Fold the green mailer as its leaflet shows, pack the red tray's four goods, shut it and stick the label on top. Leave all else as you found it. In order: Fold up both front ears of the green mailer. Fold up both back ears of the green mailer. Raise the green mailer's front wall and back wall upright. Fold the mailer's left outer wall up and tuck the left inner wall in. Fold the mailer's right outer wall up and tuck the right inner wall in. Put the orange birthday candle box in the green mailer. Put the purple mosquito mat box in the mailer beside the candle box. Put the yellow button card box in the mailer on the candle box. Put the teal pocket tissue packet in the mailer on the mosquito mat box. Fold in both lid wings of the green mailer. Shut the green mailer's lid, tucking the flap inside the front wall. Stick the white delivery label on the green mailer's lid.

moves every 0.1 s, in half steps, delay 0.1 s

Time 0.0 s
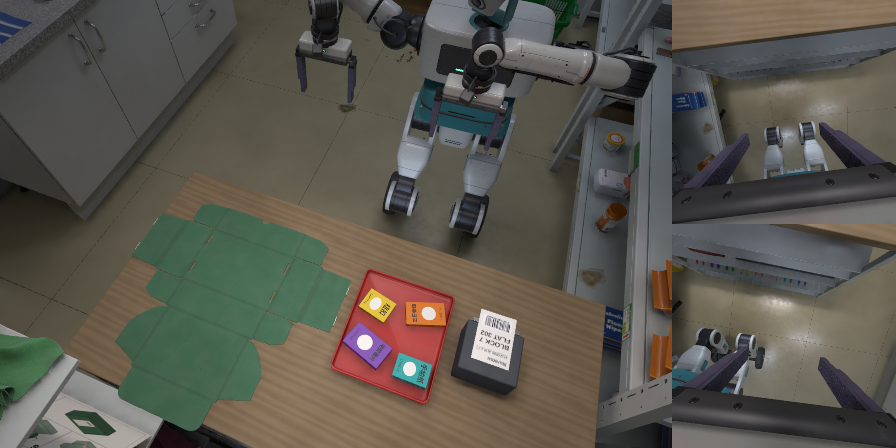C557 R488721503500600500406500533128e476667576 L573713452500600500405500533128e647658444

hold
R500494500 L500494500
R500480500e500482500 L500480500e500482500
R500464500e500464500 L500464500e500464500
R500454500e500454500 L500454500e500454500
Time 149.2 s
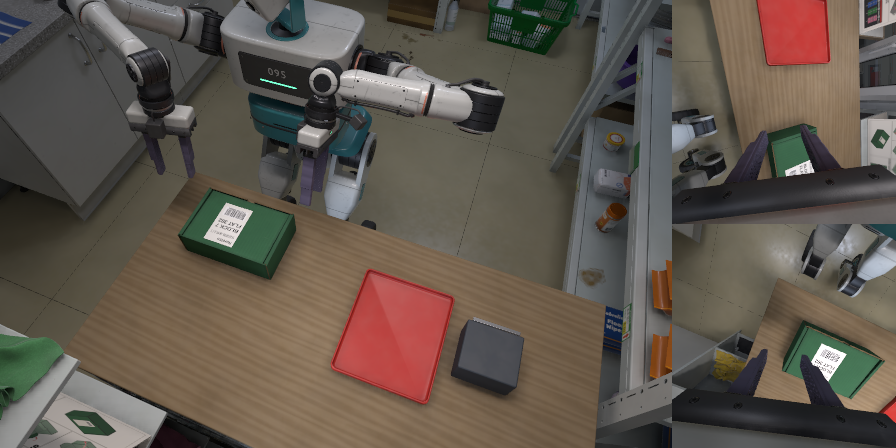C557 R402708421494598484599505490060e357640489 L481710404485591460469458415060e565656418

hold
hold
hold
hold
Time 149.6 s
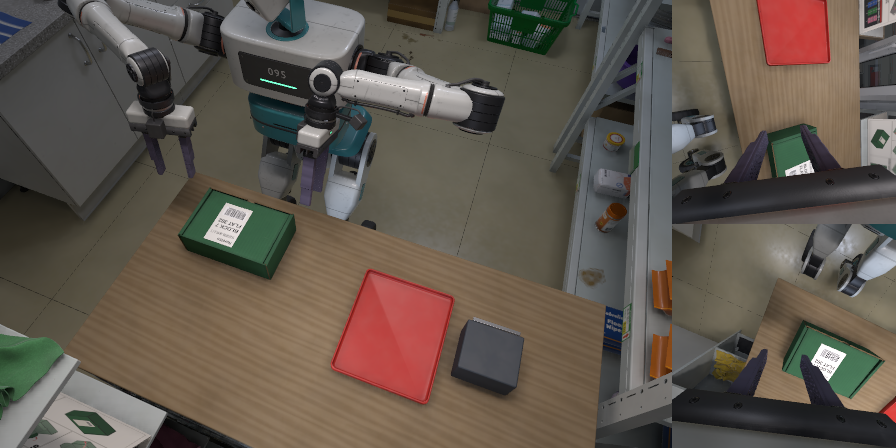C557 R402708421494598484599505490060e357640489 L481710405485591460469458415060e565656418

hold
hold
hold
hold
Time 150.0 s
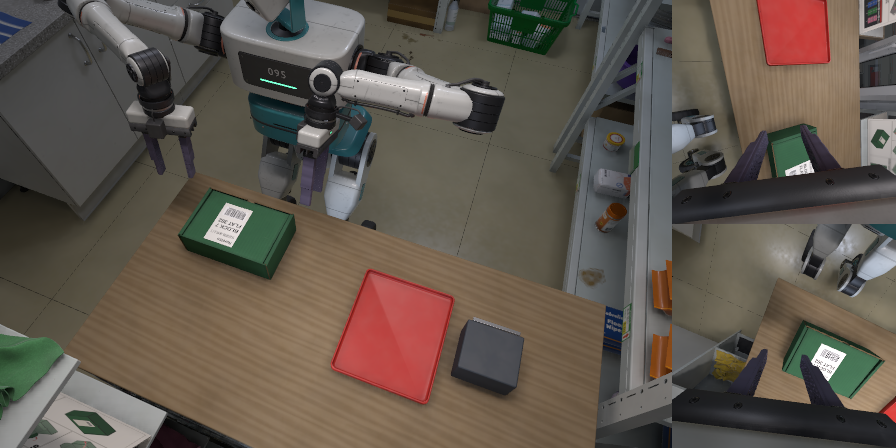C557 R402708421494598484599505490060e357640489 L481710405485591460469458415060e565656418

done
